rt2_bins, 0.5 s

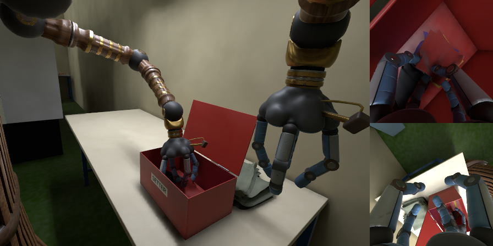R 444 -573 298, 0 0 -100, -25 97 0, 33, tips 0 -35 179, 58 0 179, 0 17 179, -57 0 179. L 477 -216 63, -2 -30 -95, -7 -95 30, 9, tips 0 14 180, 52 0 179, -1 -15 180, -52 0 179. Base. Camera 55 -698 496, 63 72 -28, 76 -64 6

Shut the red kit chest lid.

0 128 128 128 128 128 128 213 128 128 128 128 128 128 128 128 128 128 128 128 128 128 128 128 128 128 220 128 138 127 128 128 128 128 124 128 128 128 128 128 128 128
